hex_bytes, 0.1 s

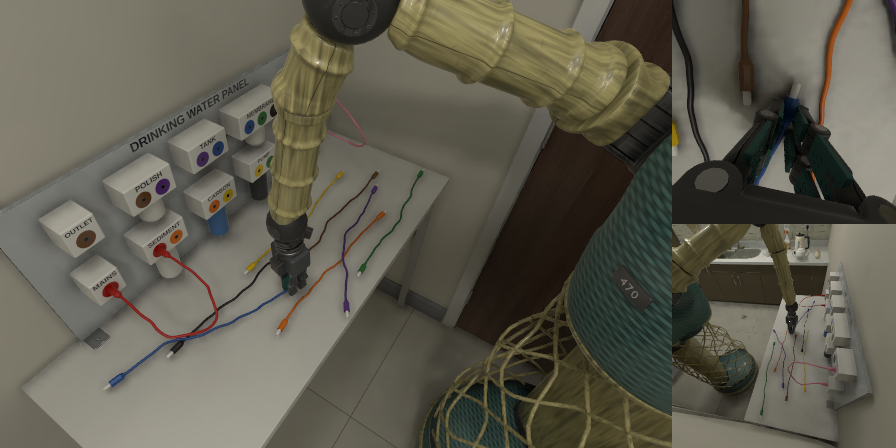R -73 847 598, 2 100 4, 69 1 -72, 13. Base. Camera 867, 3 72 69, 100 -4 0

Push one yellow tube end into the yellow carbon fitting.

800800800800800800C41800800800
